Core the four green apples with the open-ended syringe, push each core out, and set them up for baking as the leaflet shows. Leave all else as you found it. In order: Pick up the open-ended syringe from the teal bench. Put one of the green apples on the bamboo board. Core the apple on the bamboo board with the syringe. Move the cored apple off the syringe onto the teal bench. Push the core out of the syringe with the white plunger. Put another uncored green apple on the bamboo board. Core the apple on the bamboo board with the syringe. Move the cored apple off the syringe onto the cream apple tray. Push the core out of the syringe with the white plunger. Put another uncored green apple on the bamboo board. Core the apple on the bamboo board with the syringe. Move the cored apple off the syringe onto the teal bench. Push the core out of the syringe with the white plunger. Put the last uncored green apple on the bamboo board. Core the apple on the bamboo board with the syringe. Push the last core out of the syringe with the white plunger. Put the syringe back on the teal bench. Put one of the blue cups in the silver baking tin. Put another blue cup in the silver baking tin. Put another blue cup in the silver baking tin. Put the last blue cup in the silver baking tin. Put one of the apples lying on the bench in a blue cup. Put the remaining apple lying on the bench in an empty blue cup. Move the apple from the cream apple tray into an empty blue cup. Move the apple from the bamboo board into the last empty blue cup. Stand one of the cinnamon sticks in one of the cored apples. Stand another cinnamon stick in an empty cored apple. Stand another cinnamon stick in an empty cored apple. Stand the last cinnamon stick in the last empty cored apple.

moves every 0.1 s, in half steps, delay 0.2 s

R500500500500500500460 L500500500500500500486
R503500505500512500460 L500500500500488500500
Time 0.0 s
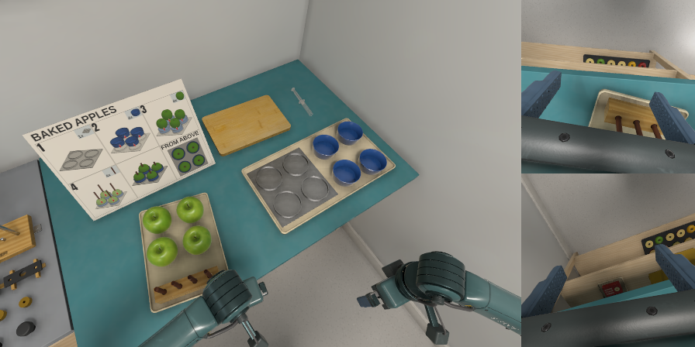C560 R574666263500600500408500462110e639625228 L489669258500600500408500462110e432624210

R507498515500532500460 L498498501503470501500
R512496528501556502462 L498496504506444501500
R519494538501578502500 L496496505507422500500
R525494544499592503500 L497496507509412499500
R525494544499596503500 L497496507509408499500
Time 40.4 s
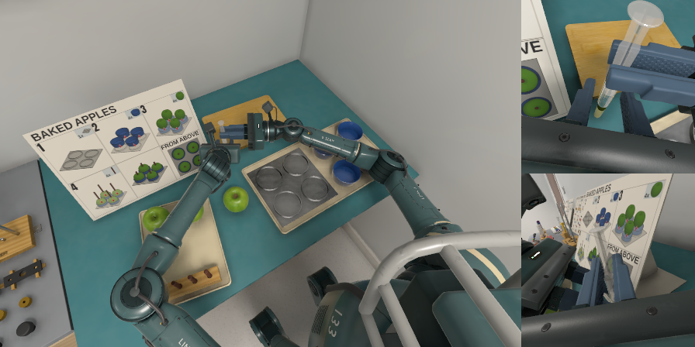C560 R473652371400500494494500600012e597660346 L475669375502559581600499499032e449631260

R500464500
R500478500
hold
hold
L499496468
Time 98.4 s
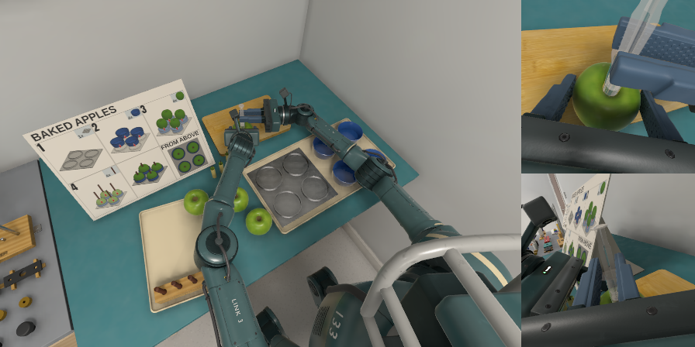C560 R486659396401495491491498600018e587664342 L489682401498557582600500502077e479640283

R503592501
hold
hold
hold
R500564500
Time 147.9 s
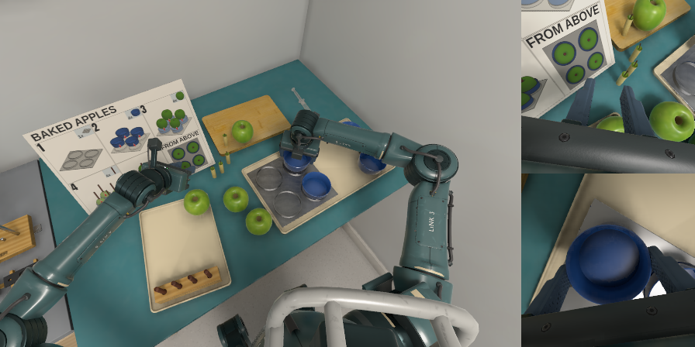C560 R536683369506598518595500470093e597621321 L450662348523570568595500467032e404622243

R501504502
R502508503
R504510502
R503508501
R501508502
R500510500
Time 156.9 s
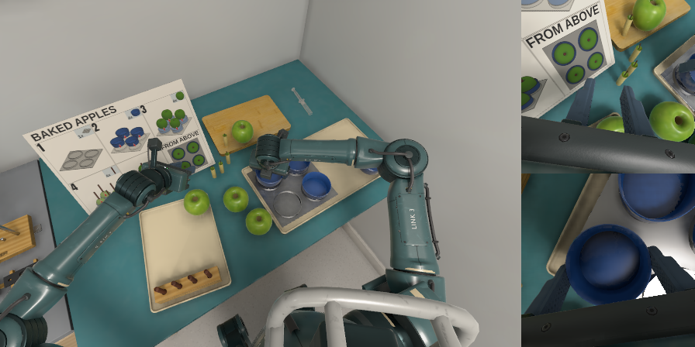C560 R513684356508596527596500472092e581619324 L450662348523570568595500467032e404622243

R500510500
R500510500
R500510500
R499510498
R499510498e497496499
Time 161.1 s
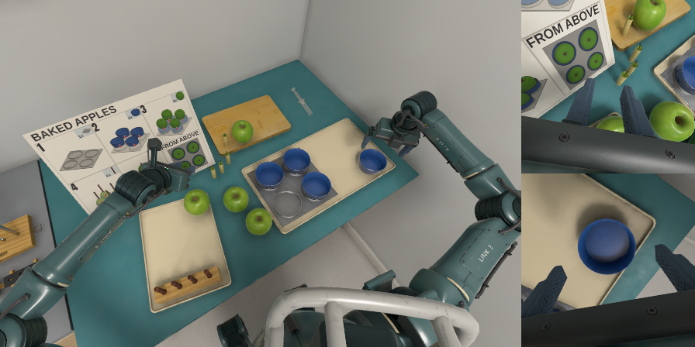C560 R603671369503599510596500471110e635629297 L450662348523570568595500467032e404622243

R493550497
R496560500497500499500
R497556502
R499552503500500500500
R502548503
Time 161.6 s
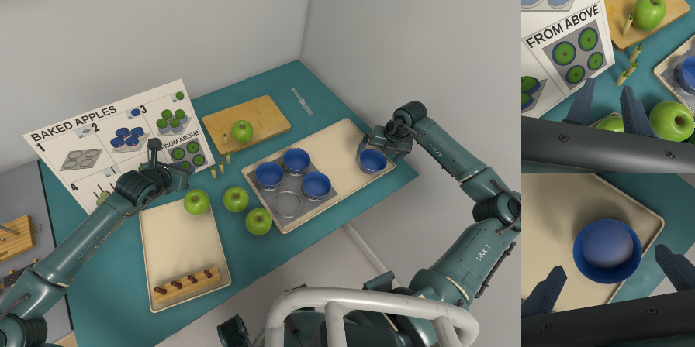C560 R602682369503600508596500471110e636631298 L450662348523570568595500467032e404622243

R502528503
R500510500
hold
R500500500500500500476
hold
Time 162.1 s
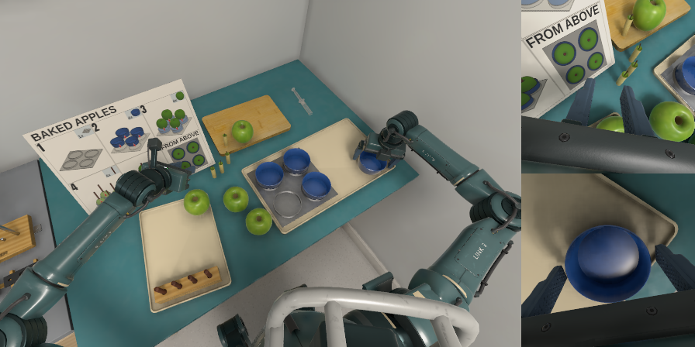C560 R602689369503600509596500471110e636633298 L450662348523570568595500467032e404622243

hold
hold
hold
hold
hold
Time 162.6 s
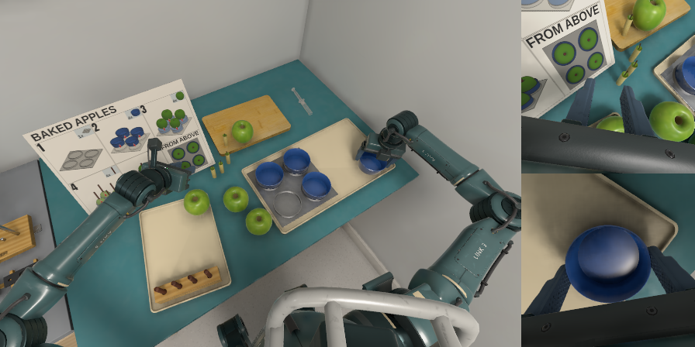C560 R602689369503600509596500471092e636633298 L450662348523570568595500467032e404622243

hold
R500468500
R494436499
R471424487501500502500
R447436474e493478504
R418462462e491478505
R394484450500498500500e483482515
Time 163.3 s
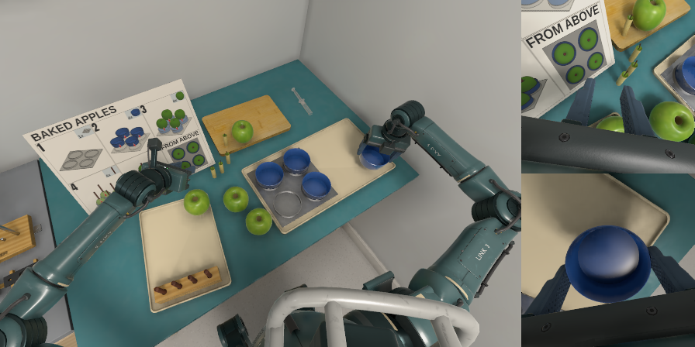C560 R598677368502600509596500471092e635631298 L450662348523570568595500467032e404622243

R384498445e478482521
R383500443
R383500443
R381500444499498503500
R381500444
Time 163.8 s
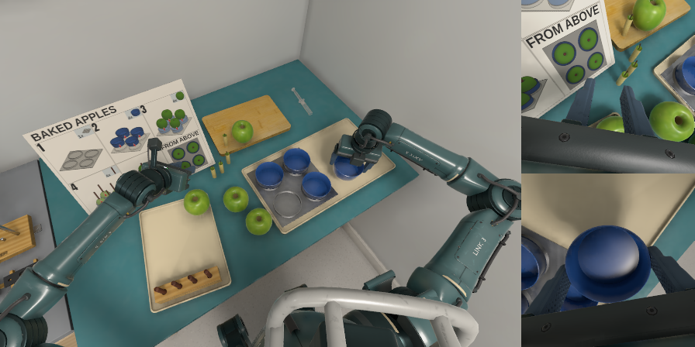C560 R568674352503599510596500472092e628624304 L450661348523570568595500467032e404622243

R380500442e432466542
R382498441500498500500e422462541
R385500444500496500500e415466538
R402512452
R423524463
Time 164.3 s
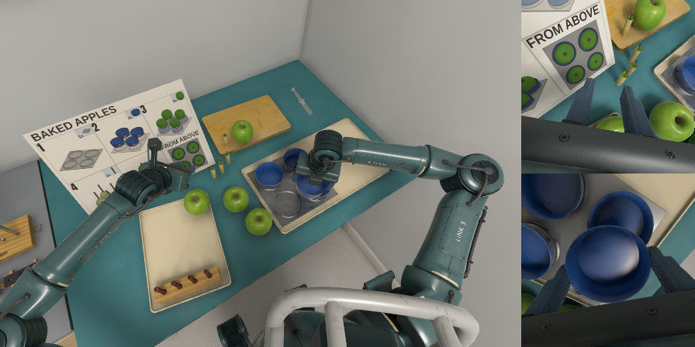C560 R537674336504599510596499473092e609616315 L450662348523570568595500467032e404622243

R456540478499500503500
R483548492
R497534499
hold
hold
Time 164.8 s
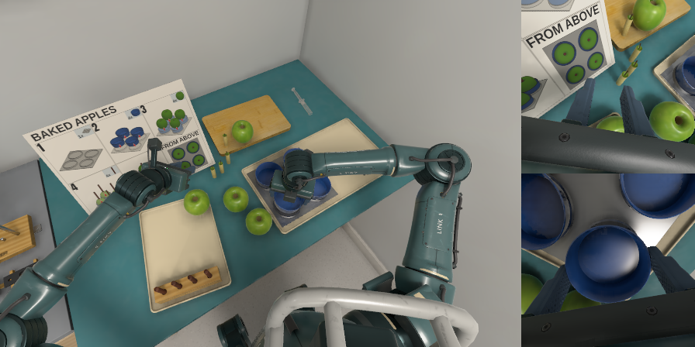C560 R527683331503600509596500473092e599618319 L450662348523570568595500467032e404622243

hold
R501500502
R503504501
R506508501
R504508502
R501508502
R500510500
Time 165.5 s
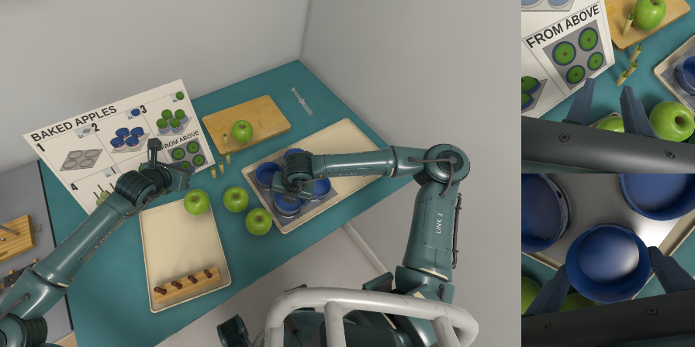C560 R527684331502600510596500474092e600618319 L450662348523570568595500467032e404622243

R502510499
R500510500
R500510500
R500510500
R500510500
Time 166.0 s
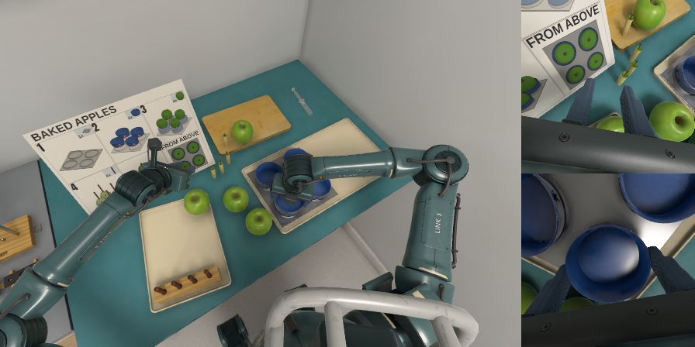C560 R528686331502600510596500474092e600619320 L450662348523570568595500467032e404622243

R500510500
R500510500
R500500500
hold
hold
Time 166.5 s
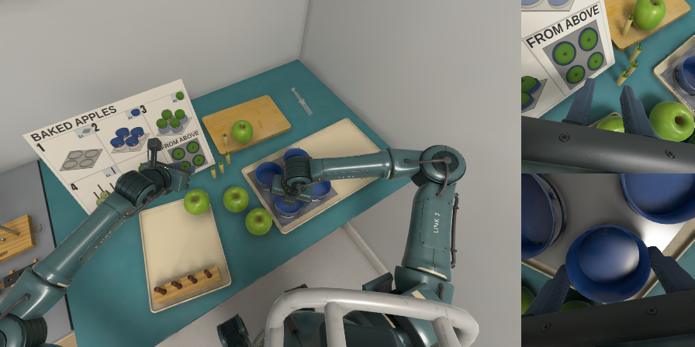C560 R527688331503600510596500474092e599620320 L450661348523570568595500467032e404622243

hold
hold
hold
R500498500500500500518
hold
R500500500
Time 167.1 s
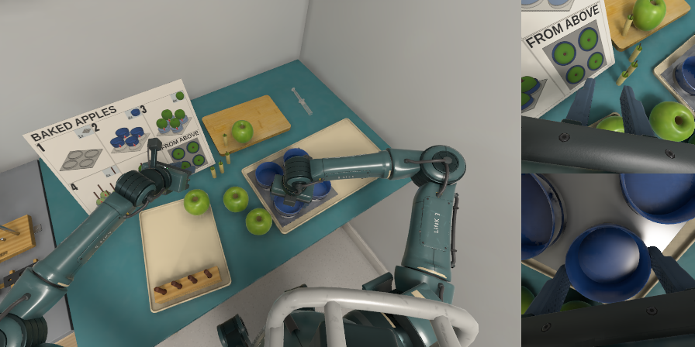C560 R527688331502600509596500474093e600620320 L450662348523570568595500467032e404622243

hold
hold
hold
R496470498500498500500
R488442491500496500486
R457436472500490500500
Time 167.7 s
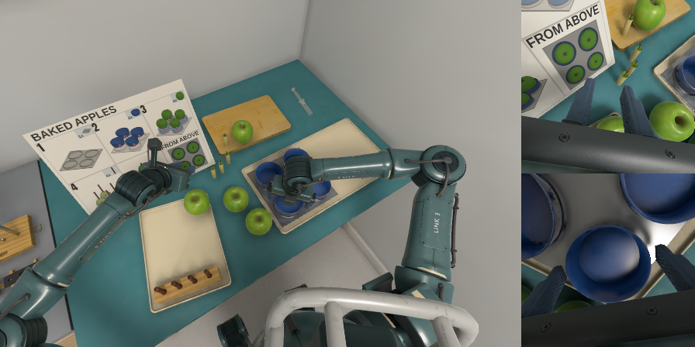C560 R527688331502600509596500474110e600620320 L450662348523570568595500467032e404622243

R429446454500484500500
R413454443500480500500
R413458443498480501500
R428468452498482501500e431474498
R447478464498486501500
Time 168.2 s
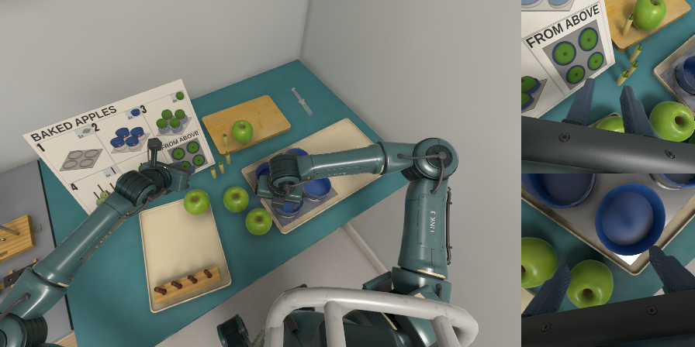C560 R515674322502599510599500484096e589613321 L450662348523570568595500467032e404622243

R471490480
R490496495
hold
hold
R506526494
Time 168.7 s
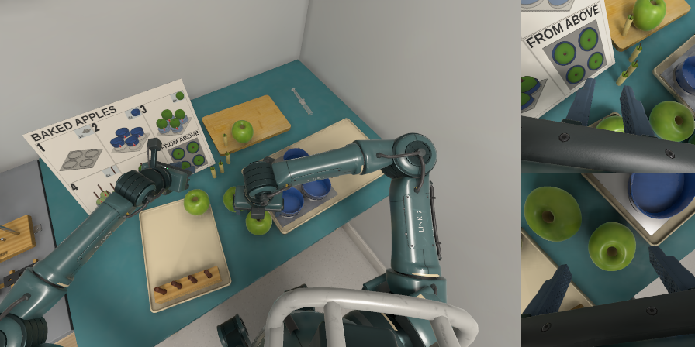C560 R503669315501600509600500494096e577609320 L450662348523570568595500467032e404622243

R510550489
R509560495502500499500
R504556500
R501552502
R500548504
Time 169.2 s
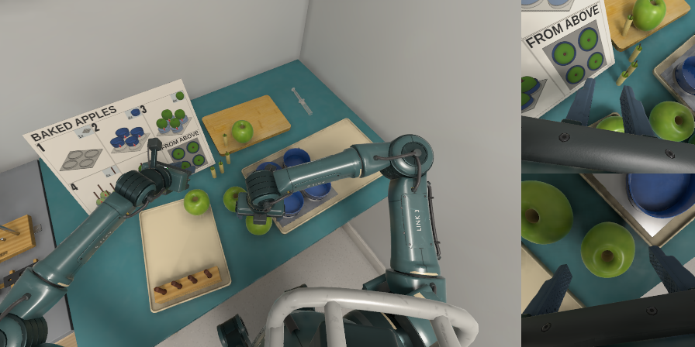C560 R504677314501600510600500494096e577612321 L450662348523570568595500467032e404622243

R499530503
hold
hold
R500500500500500500475
hold
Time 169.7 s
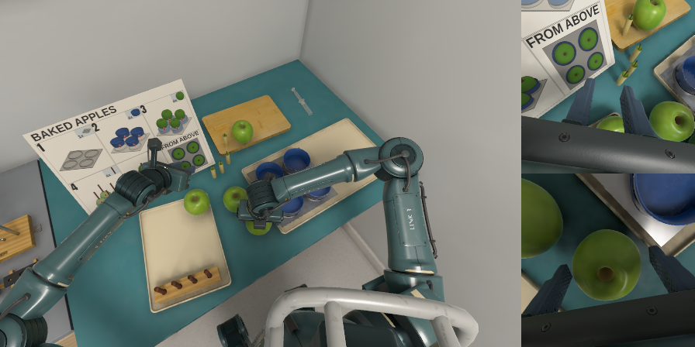C560 R505687314501599510600500494096e576617323 L450662348523570568595500467032e404622243

hold
hold
hold
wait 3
R502470499500500500504
R508442505500496500500
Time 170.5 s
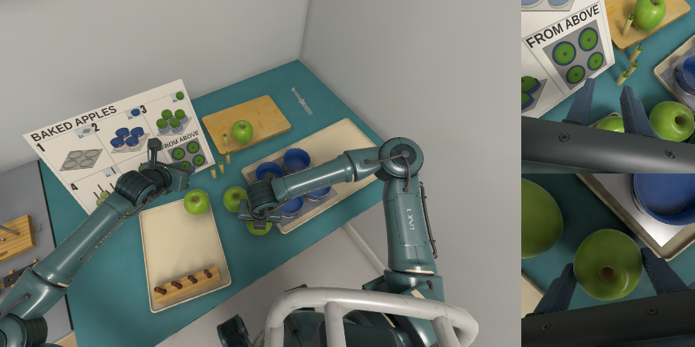C560 R505687314501599510600500494078e576617323 L450662348523570568595500467032e404622243

R531438523501478502500
R560452543500460500500
R581464558500448500500e599506486
R587474561500444500500e601512480
R575482553502452499500
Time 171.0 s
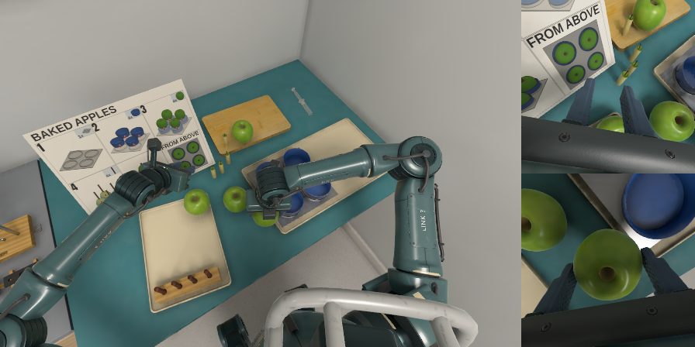C560 R511676319499600510600500509078e586614321 L450662348523570568595500467032e404622243

R557486540502464499500
R530492522502480499500
hold
hold
hold
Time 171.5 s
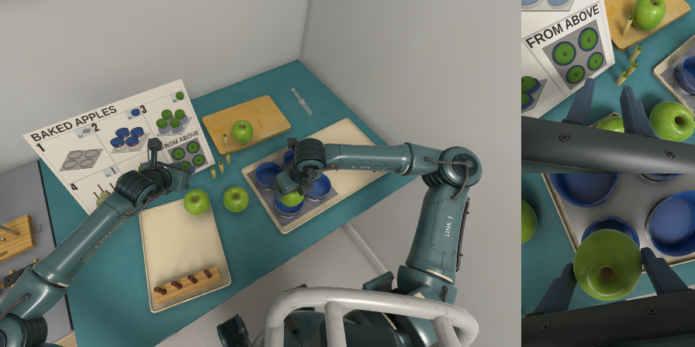C560 R527671330495600508589501545078e605617317 L450662348523570568594500467032e404622243

R500520500
R498542501
R498550501
R500542500
R500532500
